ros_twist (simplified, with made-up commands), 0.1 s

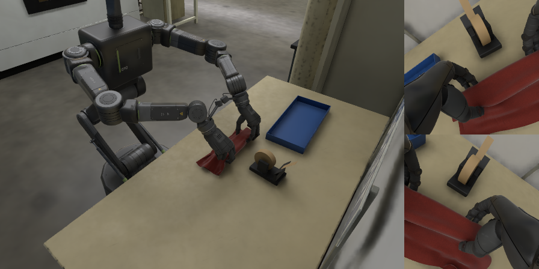R 696 -71 842, -3 15 -99, 100 0 -3, 41, tips 15 11 125, 25 67 127, 5 68 127, -11 43 56, -22 42 51. L 696 81 842, -5 -15 -99, -100 0 5, 41, tips 15 -12 125, 25 -68 127, 4 -67 126, -10 -43 56, -22 -42 51. Base. Camera 1105 -717 1592, -48 60 -64, 78 63 0

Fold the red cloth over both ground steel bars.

right_twist: {linear: {x: 0.002, y: 0.003, z: 0.038}, angular: {x: -0.01, y: 0.17, z: 0.00}}
right_gripper: {position: 0.027}
right_thumb: {thumb_x: 0.000, thumb_y: 0.000, thumb_z: 0.000}
right_index: {index_x: 0.000, index_y: 0.000, index_z: 0.000}
right_middle: {middle_x: 0.000, middle_y: 0.000, middle_z: 0.000}
right_ring: {ring_x: 0.000, ring_y: 0.000, ring_z: 0.000}
right_little: {little_x: 0.000, little_y: 0.000, little_z: 0.000}
left_twist: {linear: {x: -0.003, y: 0.000, z: 0.038}, angular: {x: 0.01, y: 0.17, z: 0.01}}
left_gripper: {position: 0.026}
left_thumb: {thumb_x: 0.000, thumb_y: 0.000, thumb_z: 0.000}
left_index: {index_x: 0.000, index_y: 0.000, index_z: 0.000}
left_middle: {middle_x: 0.000, middle_y: 0.000, middle_z: 0.000}
left_ring: {ring_x: 0.000, ring_y: 0.000, ring_z: 0.000}
left_little: {little_x: 0.000, little_y: 0.000, little_z: 0.000}
cmd_vel: {linear: {x: 0.000, y: 0.000}, angular: {z: 0.00}}
